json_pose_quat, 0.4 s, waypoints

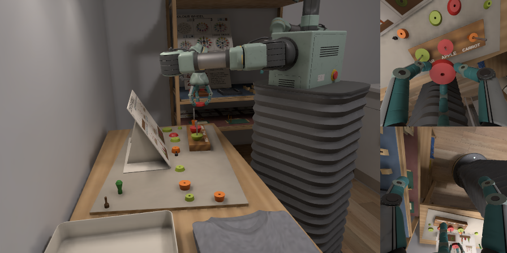R 350 -262 1137, 0 0 -100, -64 77 0, 142, tips 0 -82 147, 71 41 147, -71 41 147. L 438 227 1017, 0 0 -100, 90 -43 0, 50, tips 0 31 146, 30 -17 146, -29 -17 146. Base. Camera -560 1070 1306, 75 -59 -30, -62 -78 -3
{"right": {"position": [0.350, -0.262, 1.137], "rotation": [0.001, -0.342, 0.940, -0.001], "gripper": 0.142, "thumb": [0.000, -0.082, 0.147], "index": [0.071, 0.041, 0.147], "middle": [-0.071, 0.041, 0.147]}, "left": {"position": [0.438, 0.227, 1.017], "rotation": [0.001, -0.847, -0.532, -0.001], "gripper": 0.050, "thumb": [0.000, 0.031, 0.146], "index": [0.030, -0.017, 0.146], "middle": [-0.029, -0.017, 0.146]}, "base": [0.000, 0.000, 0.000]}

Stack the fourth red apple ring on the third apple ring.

{"left": {"position": [0.437, 0.218, 0.954], "rotation": [-0.002, -0.847, -0.531, -0.001], "gripper": 0.036, "thumb": [0.000, 0.023, 0.144], "index": [0.020, -0.011, 0.143], "middle": [-0.019, -0.011, 0.142]}}
